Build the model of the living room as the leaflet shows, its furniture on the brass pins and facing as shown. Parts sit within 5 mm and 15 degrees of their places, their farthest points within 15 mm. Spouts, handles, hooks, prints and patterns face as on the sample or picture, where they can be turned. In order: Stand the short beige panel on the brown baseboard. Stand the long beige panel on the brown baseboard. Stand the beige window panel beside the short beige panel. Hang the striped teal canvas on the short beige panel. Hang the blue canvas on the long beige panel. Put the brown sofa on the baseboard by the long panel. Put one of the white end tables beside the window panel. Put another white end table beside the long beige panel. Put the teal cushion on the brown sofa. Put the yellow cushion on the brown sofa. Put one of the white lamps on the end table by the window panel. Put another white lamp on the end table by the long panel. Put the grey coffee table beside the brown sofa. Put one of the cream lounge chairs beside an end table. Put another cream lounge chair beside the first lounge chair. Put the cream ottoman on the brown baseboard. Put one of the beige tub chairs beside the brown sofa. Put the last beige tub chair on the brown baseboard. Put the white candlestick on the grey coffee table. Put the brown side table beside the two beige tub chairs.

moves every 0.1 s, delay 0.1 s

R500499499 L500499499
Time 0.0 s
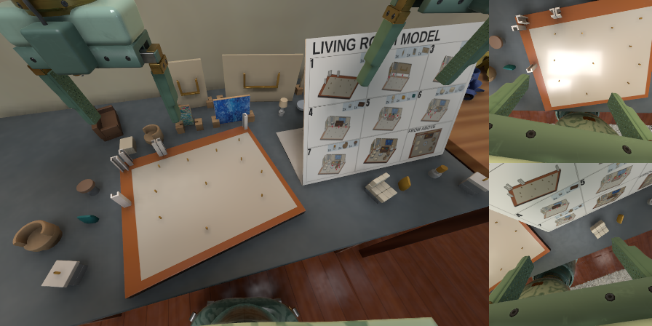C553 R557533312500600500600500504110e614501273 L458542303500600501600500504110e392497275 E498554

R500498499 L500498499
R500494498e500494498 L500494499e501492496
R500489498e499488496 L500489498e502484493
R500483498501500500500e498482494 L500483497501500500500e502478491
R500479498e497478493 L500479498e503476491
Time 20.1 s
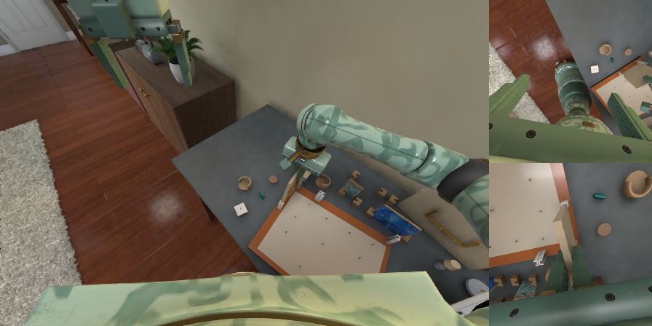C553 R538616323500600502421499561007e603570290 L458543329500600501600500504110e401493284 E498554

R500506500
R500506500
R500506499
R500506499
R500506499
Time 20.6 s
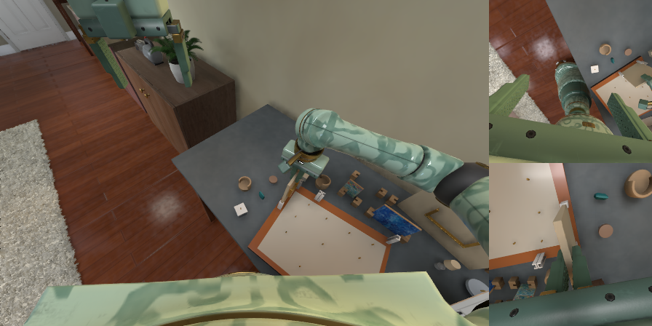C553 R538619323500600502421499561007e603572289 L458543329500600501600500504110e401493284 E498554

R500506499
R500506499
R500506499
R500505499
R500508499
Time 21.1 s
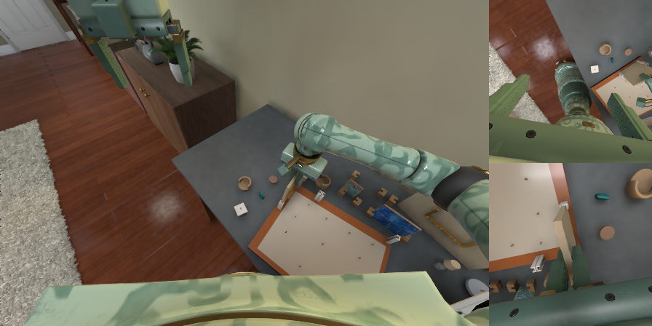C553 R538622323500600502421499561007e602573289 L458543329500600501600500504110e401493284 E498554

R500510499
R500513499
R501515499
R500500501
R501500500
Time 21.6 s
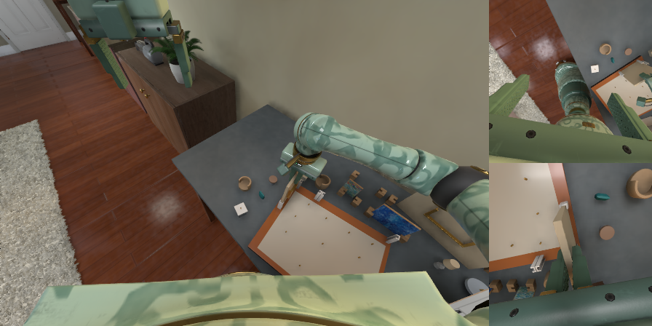C553 R539622324500600502421499561007e602573289 L458543329500600501600500504110e401493285 E498554

R500500500
hold
hold
hold
R500500499500500500511
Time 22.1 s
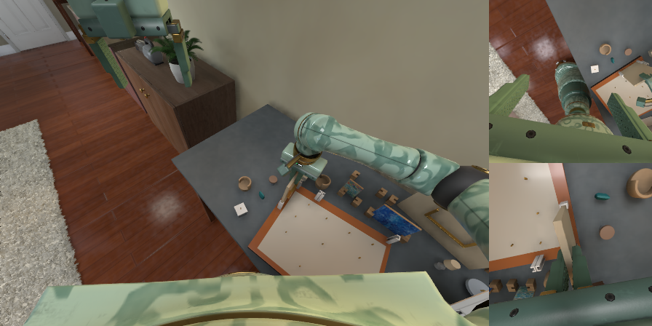C553 R538622324500600502421499561007e602573289 L458543329500600501600500504110e401493284 E498554

hold
hold
hold
hold
hold
R500491500
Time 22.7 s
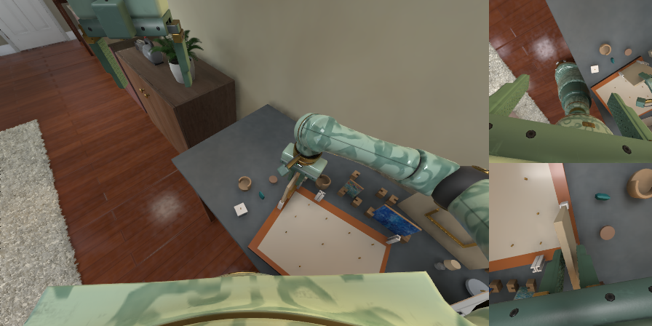C553 R538622323500600502421499561018e602573289 L458543329500600501600500504110e401493284 E498554

R500481500
R501471500500501500500
R505466498500503500500
R520464495500511500500
R535468491499520500503
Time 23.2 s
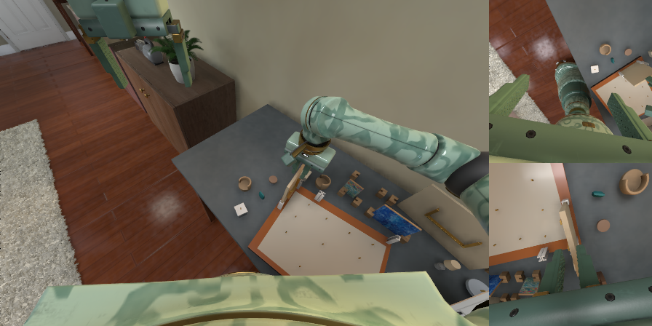C553 R540609323500600502423498563018e605566291 L458543329500600501600500504110e401493284 E498554

R547474488499526500500
R552482486499528500500
R554487485499528500500
R554490485500527500500
R555492485500526499500
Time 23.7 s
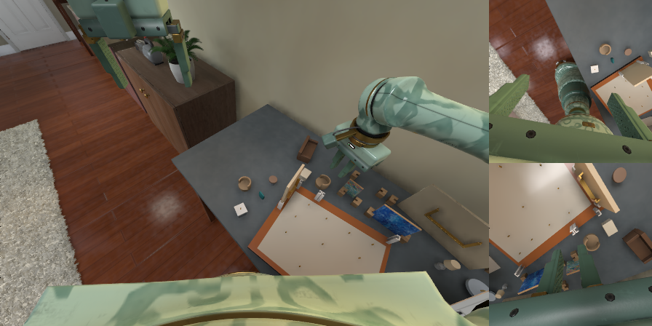C553 R565599317500600501459499591021e623552278 L458543329500600501600500504110e401493284 E498554

R556495485499525499504
R555497485499524500500
R555497485500524500500
R555498485500523500500
R555499485500523500504
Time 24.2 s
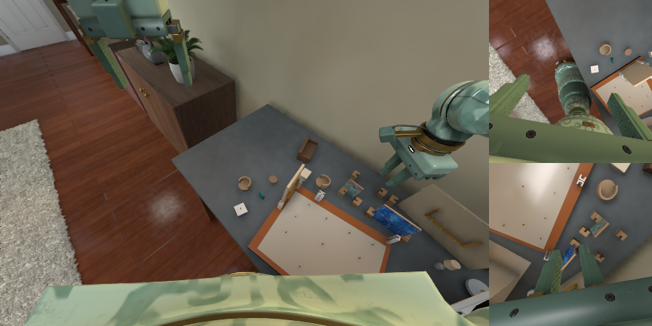C553 R594596309500600501503499600025e635541253 L458543329500600501600500504110e401493284 E498554

R554500485499523499500
R555501485499523499500
R555503485500523500500
R555505485500524500500
R553507485500524499500
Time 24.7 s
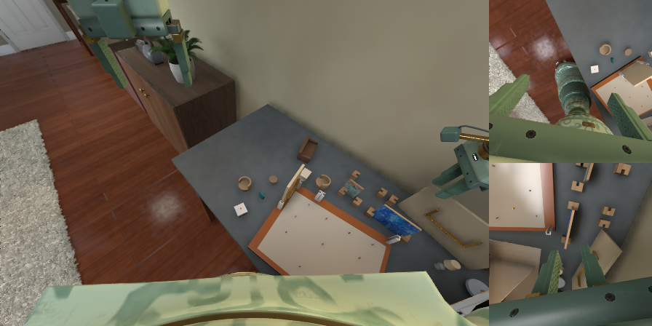C553 R622597302500600500544500590029e637530233 L458543329500600501600500504110e401493284 E498554

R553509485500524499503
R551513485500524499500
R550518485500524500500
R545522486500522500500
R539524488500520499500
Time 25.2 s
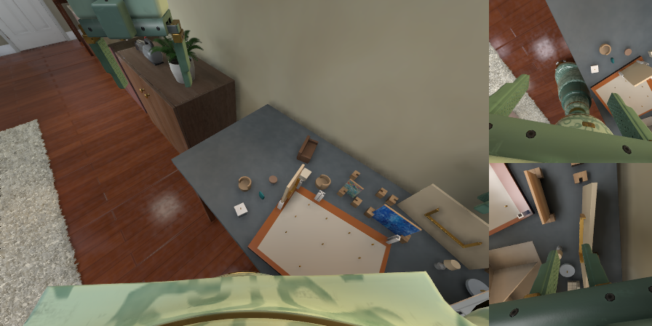C553 R649604295499600500578501563032e637526227 L458543329500600501600500504110e401493284 E498554

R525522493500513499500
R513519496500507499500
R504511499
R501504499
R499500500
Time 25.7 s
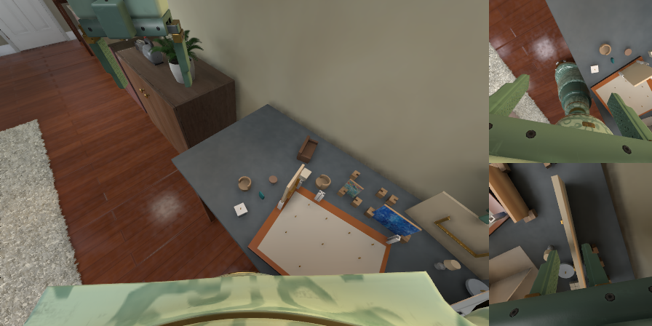C553 R659614292500600500587500549032e637529230 L458543329500600501600500504110e401493284 E498554

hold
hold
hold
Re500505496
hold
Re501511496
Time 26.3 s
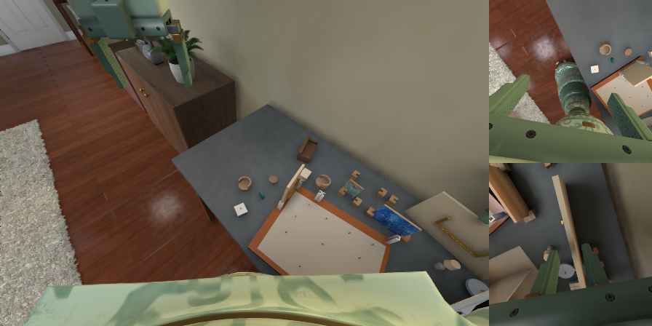C553 R659614292500600500587500549032e637530229 L458543329500600501600500504110e401493284 E498554

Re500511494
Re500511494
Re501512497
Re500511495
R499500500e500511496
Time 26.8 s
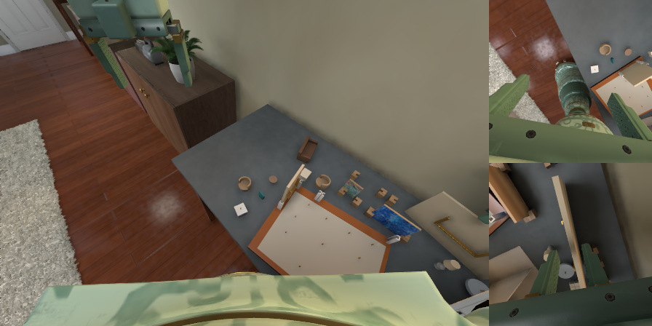C553 R659614292500600500587500549032e637535227 L458543329500600501600500504110e401493284 E498554

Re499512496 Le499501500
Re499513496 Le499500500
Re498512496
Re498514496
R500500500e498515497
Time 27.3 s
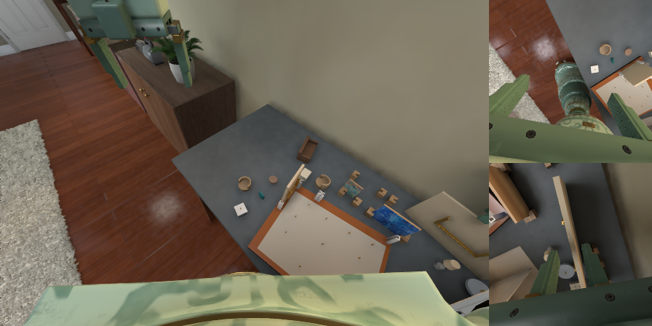C553 R659614292500600500587500549032e637541225 L457543329500600501600500504110e401493284 E498554

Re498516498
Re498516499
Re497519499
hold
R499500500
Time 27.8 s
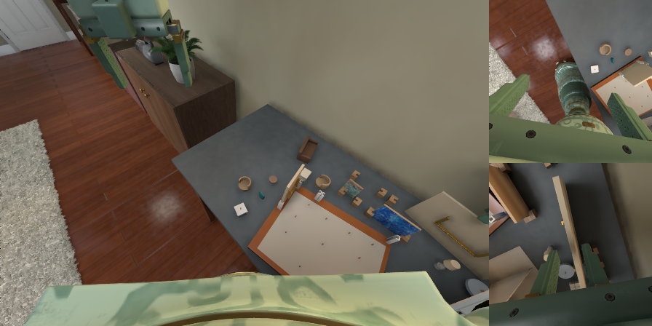C553 R659614292500600500587500549032e636550224 L458543329500600501600500504110e401493284 E498554

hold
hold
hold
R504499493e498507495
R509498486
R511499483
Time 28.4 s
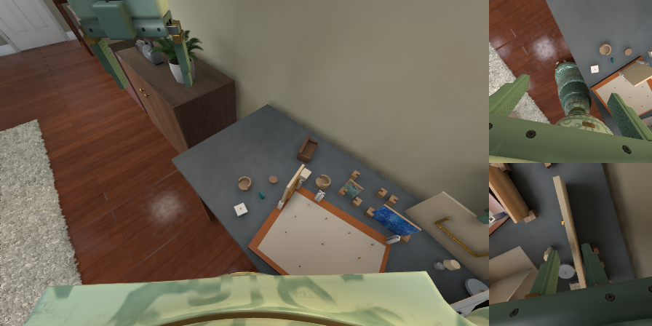C553 R660614291500600500587500549032e635552223 L458544329500600501600500504110e401493284 E498554

R509499485
R505500492
R502500497500501500500
hold
hold
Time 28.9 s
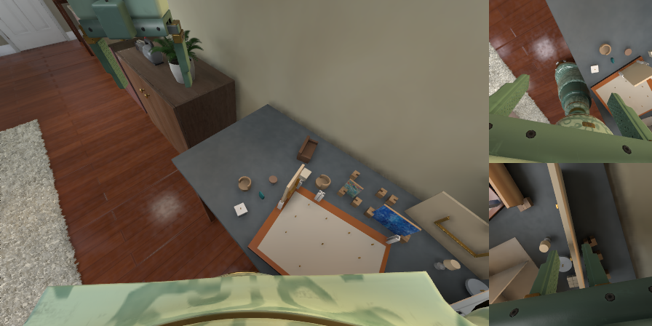C553 R663614286500600500587500548032e634554219 L458543329500600501600500504110e401493284 E498554

R499507502
R499514503
R499520502e500505505
R500522501
R500522499
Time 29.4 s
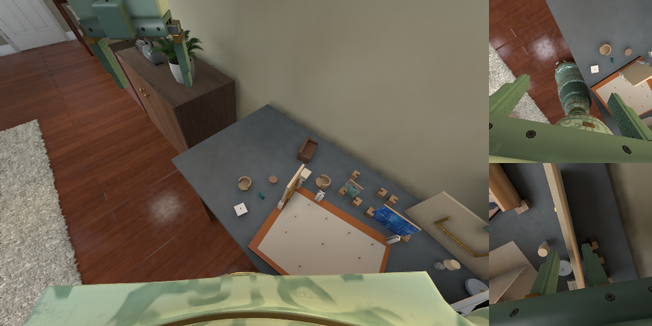C553 R663619286500600500588500548032e634554221 L458543329500600501600500504110e401493284 E498554

R500517499
R499509500
hold
R500500500
R500500499500500500468
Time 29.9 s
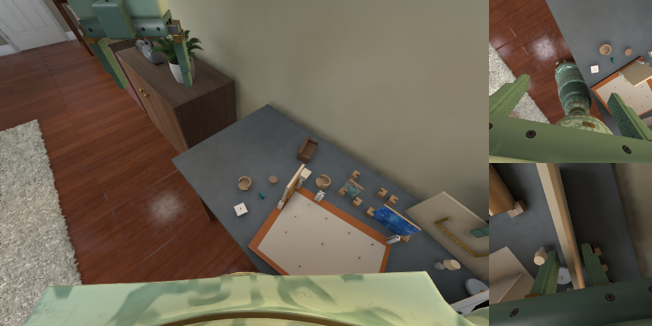C553 R663626286500600500588500548032e634555222 L458543329500600501600500504110e401493284 E498554

hold
hold
R500499500
hold
hold
R500491500
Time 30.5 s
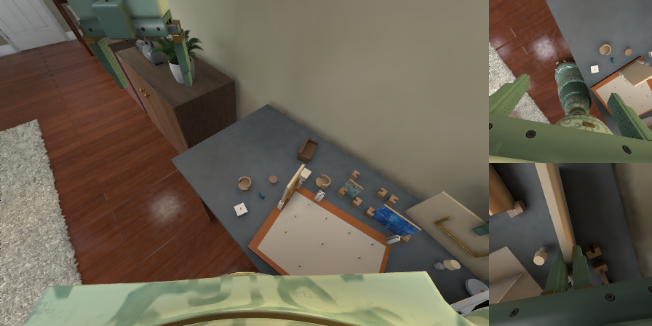C553 R663626286500600500588500548008e634555222 L458543329500600501600500504110e401493284 E498554

R500482500
R499475500e500498496
R496472501500499500500e500499497
R485467504500495500500e500496495
R473465507500492500500e501492496
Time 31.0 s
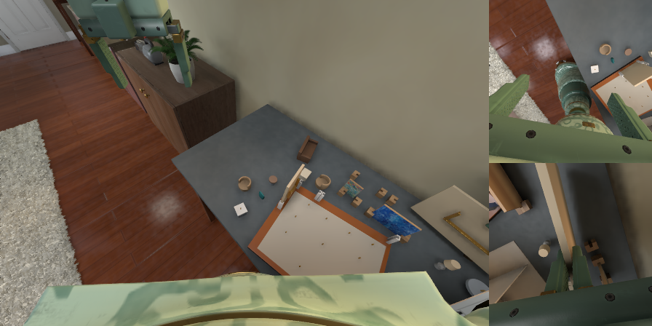C553 R661614287500600500586500550008e634554220 L457543329500600501600500504110e400493284 E498554

R463467510500489500500e501493497
R456470511500488501500e502492501
R451475512500489501500e502493503
R448480511500491501500e503491506
R446484511500493500500e504489510
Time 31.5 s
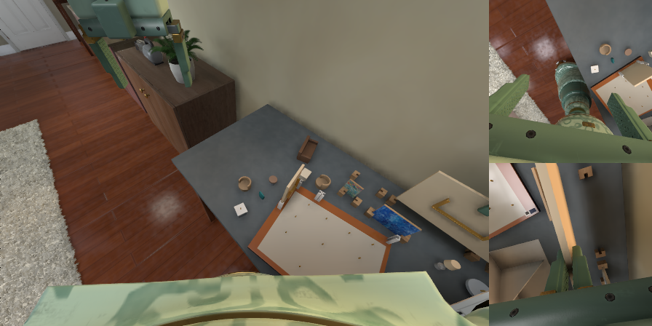C553 R641600292501600500577499564008e635551219 L458543329500600501600500504110e401493284 E498554

R445489510500495501500e504489513
R444493512500495501500e504489520
R444497512500495501500e504488526
R444503512500493501500
R446508513500492501500
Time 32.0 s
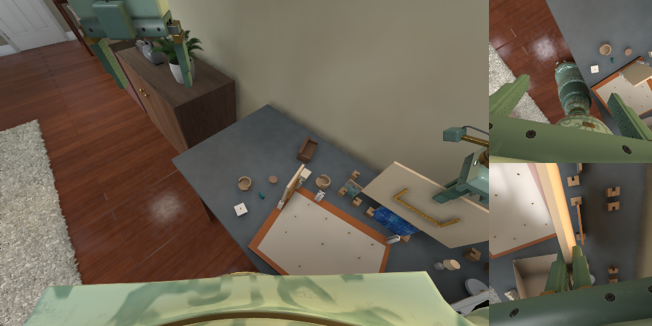C553 R610597298501600500569500573008e637543231 L458544329500600501600500504110e401493284 E498554

R453514512500492500500
R461518510500493500500
R474519506500495501500
R485517503
R494510501
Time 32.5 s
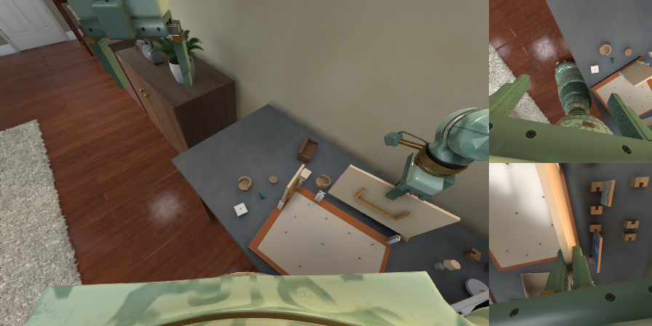C553 R593606303500600500561500579008e637537247 L458543329500600501600500504110e401493284 E498554

hold
hold
R500499499
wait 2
R500500500
R499503500
R499505500501499500500
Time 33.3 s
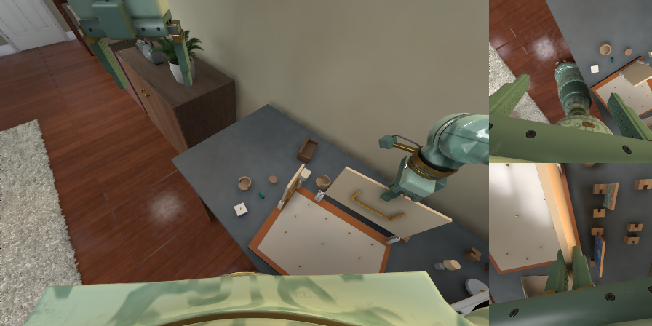C553 R593607303500600500561500579008e636537248 L458543329500600501600500504110e401493284 E498554

R499505500
R499504499
R499504499500501499500
R500506499
R500506500
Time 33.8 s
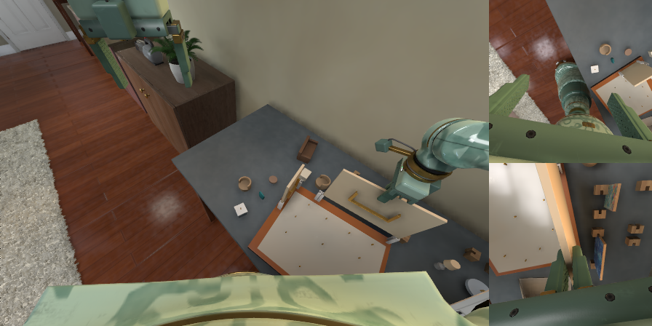C553 R592610303501600500561499579008e636537248 L458543329500600501600500504110e401493284 E498554

R500506500
R500505500
R501505499
R501506499
R500506499
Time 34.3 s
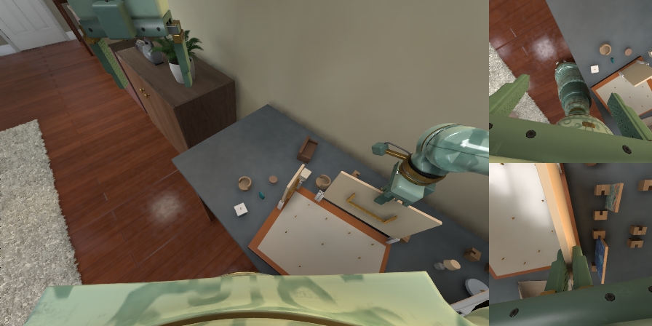C553 R592613303501600500561499579008e636537249 L458544329500600501600500504110e401493284 E498554

R500506500
R500505500
R501505499
R501505499
R501506499
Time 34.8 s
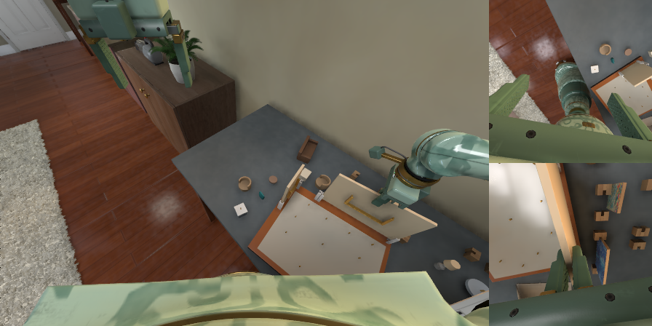C553 R592617303500600501561499579008e636537250 L458544329500600501600500504110e401493284 E498554

R500506500
R500506500
R500505499
R500505499
R500506499
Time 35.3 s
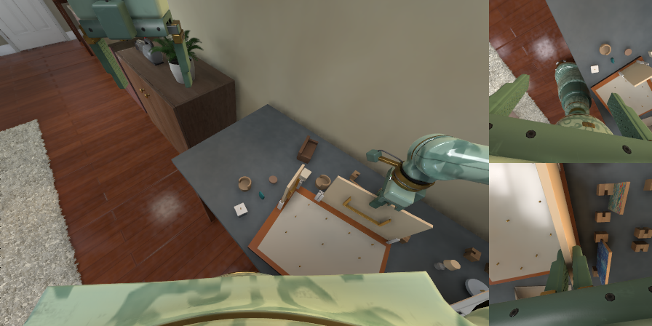C553 R592619303500600500561499579008e636538251 L458544329500600501600500504110e401493284 E498554

R501506499
R501506499
R501506499
R501506499
R501509499e499505501
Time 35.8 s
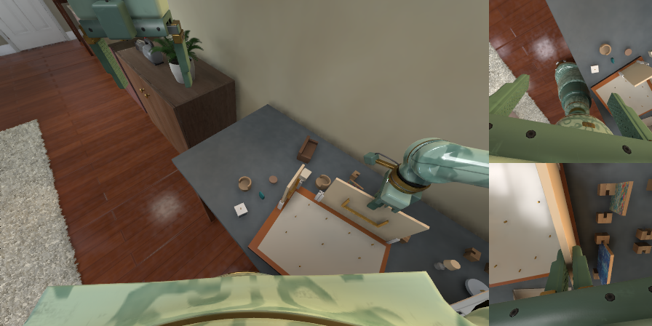C553 R592622303501600501561499579008e636538253 L458544329500600501600500504110e401493284 E498554

R501510499
hold
R501500500
hold
hold
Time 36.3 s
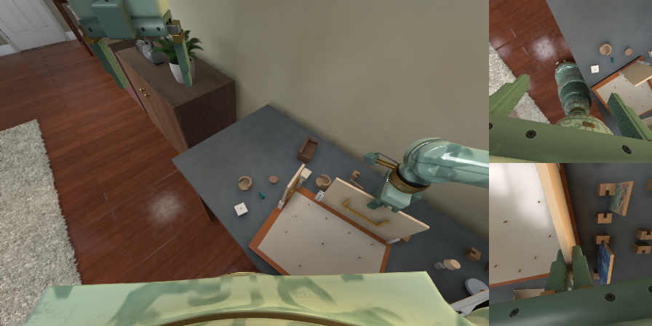C553 R592622303501600501561499579008e636539252 L458543329500600501600500504110e401493284 E498554

hold
hold
hold
R501501499500500500510
hold
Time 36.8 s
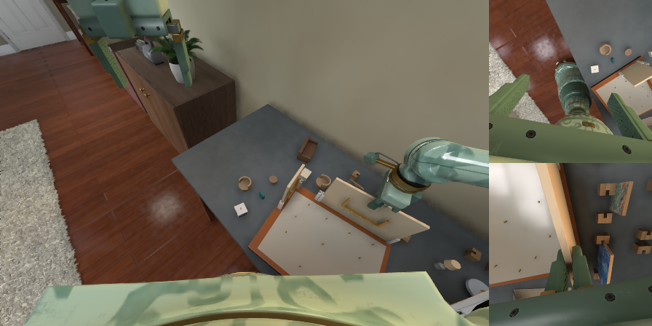C553 R592622303501600500561499579008e636538252 L458543329500600501600500504110e401493284 E498554

hold
hold
hold
hold
E495499
E474497
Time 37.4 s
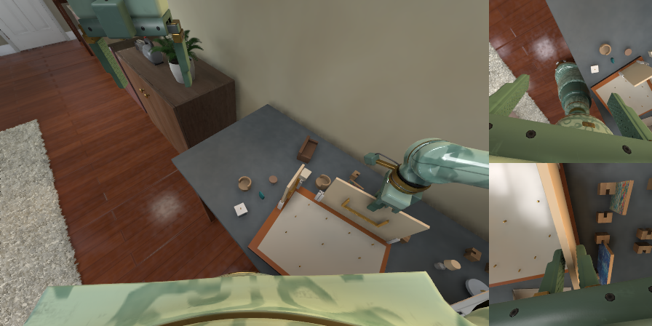C553 R592622303501600500561499579018e635539252 L457543329500600501600500504110e400493284 E498554

E441493
E408489
E386486
E383485
E399487
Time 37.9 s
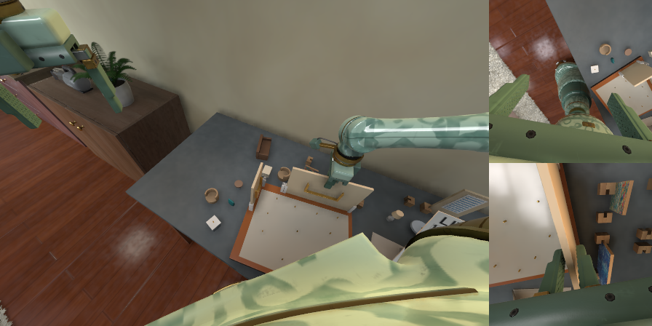C550 R553623335500600501521499598018e614540308 L420544301499600501589500546110e388494236 E473550

E432491
hold
hold
hold
hold
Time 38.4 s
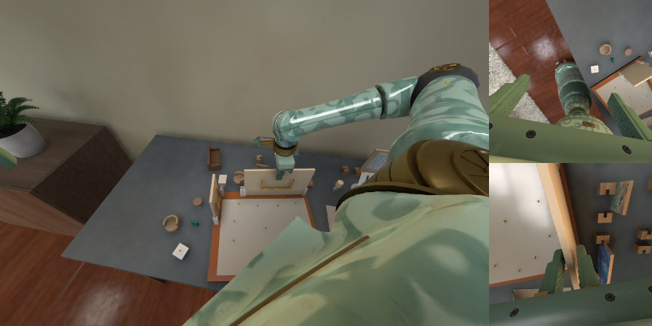C549 R527624345500600501498499600018e593540332 L406545281499600500575500566110e390495210 E459549

hold
hold
R500491500
R500481500
R502471500
R507465501500500500503
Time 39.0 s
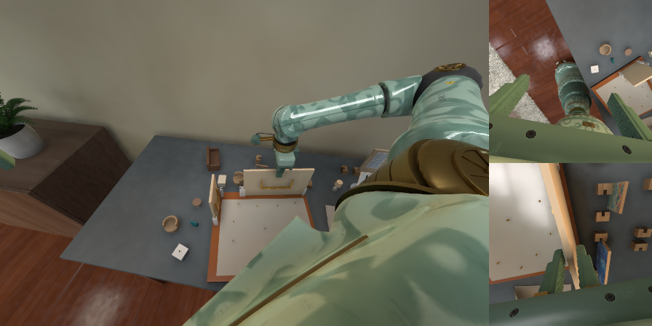C549 R527619345500600501498499600018e594540331 L406545281499600500575500566110e390495210 E459549

R522464506500502500500
R537469511499504500500
R547476513499504500500
R552482514499504500503e527513462
R554487514500504499500e523515463
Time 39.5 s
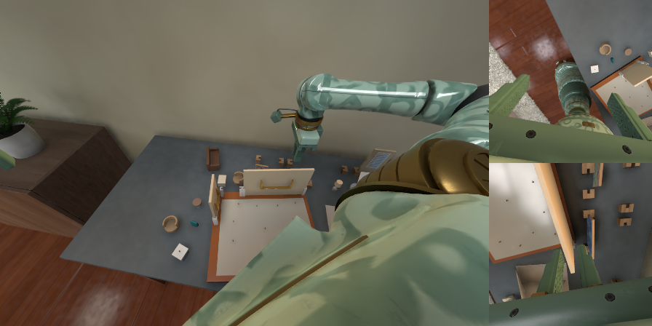C549 R546602350499600501503500600024e609543314 L406545281499600501575500566110e390495210 E459549

R555491514500504499500e518515466
R555495514500503499500
R555497514499502499504
R556498513499502499500e509507477
R557499513500502499503e506511480
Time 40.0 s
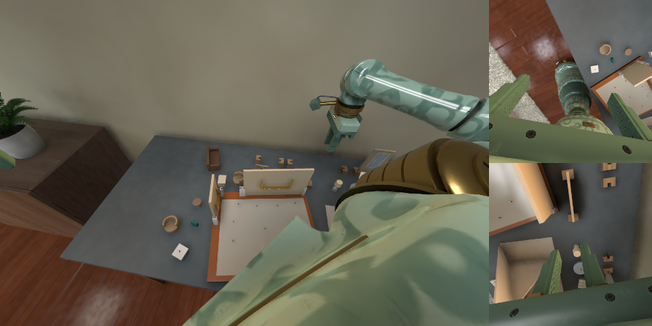C549 R571599357500600500508500600028e616548301 L406545281499600501575500566110e390495210 E459549

R556501513e504511484
R556502512500501499500e502509489
R556503513500502499500e501507493
R556504514500502499503e499507498
R555506513500502499500e498505502
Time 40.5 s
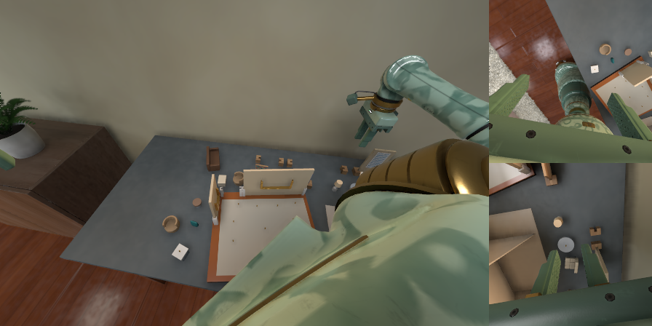C549 R602600365500600500511500599034e617554294 L406545281499600501575500566110e390495210 E459549

R555509513500502499500e496506508
R554512513500502499500e494507512
R553516513500503499500
R548520512500503499500 L500500500
R541523510
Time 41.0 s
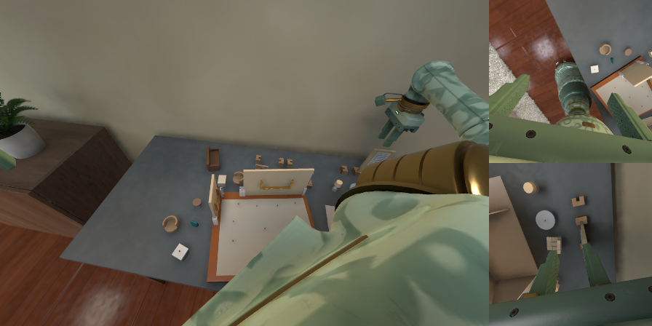C549 R627606371499600499515501599034e615556299 L406545281499600501575500566110e390495210 E459549

R527522507501501498500
R515519503501501498500
R507511501
hold
hold
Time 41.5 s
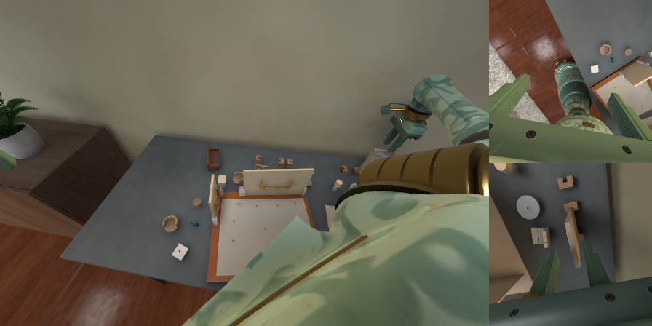C549 R637615374500600500516500599034e612556306 L406545281499600501575500566110e390495210 E459549

R500500500
R500501500
R501508501502501500500
R502516503504501499500
R502523502e496514498
R501525500502500500500e496513500
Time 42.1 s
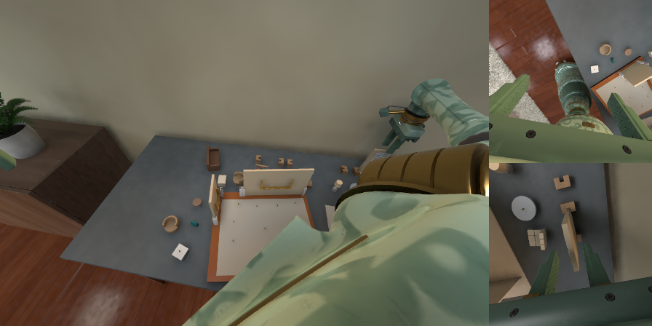C549 R637620374501600503517497598034e611559305 L406545281499600501575500566110e390495210 E459549

R501523500
R501518499
R500510500
hold
hold
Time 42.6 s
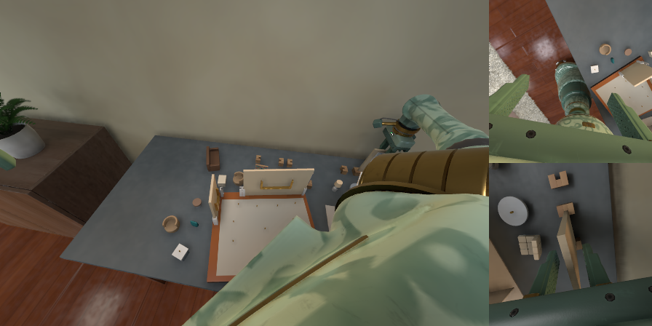C549 R638629374501600504518496598034e610562306 L406545281499600501575500566110e390495210 E459549

R500499499500500500466
hold
hold
R500500500
hold
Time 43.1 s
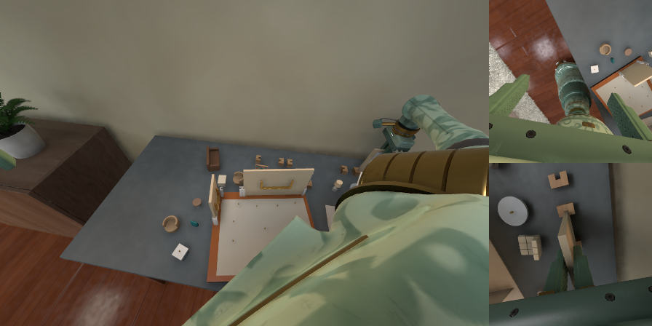C549 R638629374501600504517496598010e610562306 L406545281499600501575500566110e390495210 E459549

hold
R500492500
R500483500
R498478500
R493479500
R480482500
